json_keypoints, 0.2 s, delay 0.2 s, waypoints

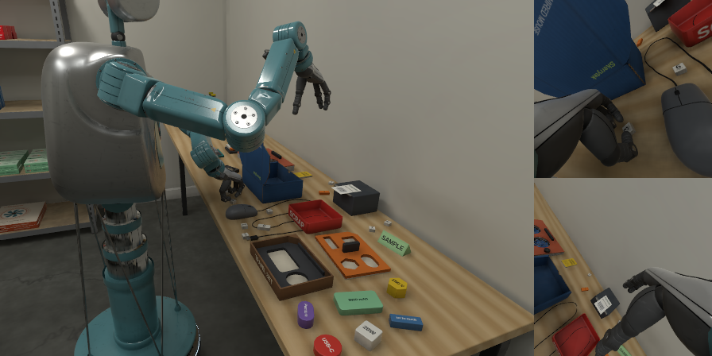R 560 -224 1167, 3 1 -100, 94 33 3, 96, tips 15 -12 123, 21 106 124, 4 106 125. L 373 -47 813, 3 2 -100, -86 -50 -3, 12, tips 18 -28 106, 18 -66 108, 7 -44 74. Base. Camera 61 -1138 1358, 35 86 -38, 93 -36 3
{"right": {"points": [556.3, -226.1, 1287.3, 505.5, -243.9, 1165.4, 614.8, -205.1, 1169.3], "thumb": [15.0, -12.0, 123.1], "index": [21.2, 105.6, 124.3], "middle": [4.0, 106.3, 125.3]}, "left": {"points": [369.2, -49.5, 932.9, 359.0, -55.6, 812.4, 386.6, -39.4, 813.5], "thumb": [17.6, -28.1, 106.1], "index": [17.5, -66.1, 107.6], "middle": [6.6, -44.1, 73.9]}, "base": [0.0, 0.0, 0.000]}

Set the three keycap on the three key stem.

{"right": {"points": [557.5, -225.7, 1286.8, 506.6, -243.5, 1164.9, 615.8, -204.8, 1168.9]}, "left": {"points": [368.5, -48.6, 924.9, 362.1, -53.8, 804.5, 383.5, -41.2, 805.4], "thumb": [17.6, -33.1, 106.1], "index": [18.1, -59.8, 107.7], "middle": [6.6, -44.1, 74.1]}, "base": [0.1, -0.5, 0.000]}
